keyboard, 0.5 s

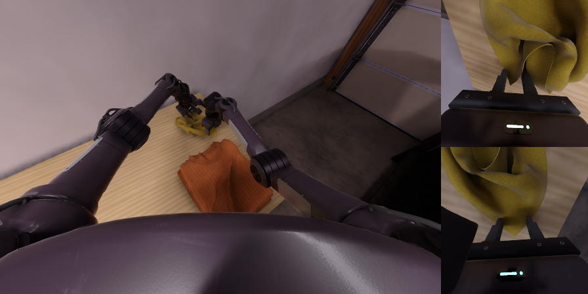R -48 629 499, -9 99 10, 58 -3 81, 50. L -169 617 608, -1 94 34, -72 23 -65, 32. Base. Head 0 58. Camera 1444, 0 85 52, 100 0 0

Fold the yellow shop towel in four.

R> x16 L> f1 x10
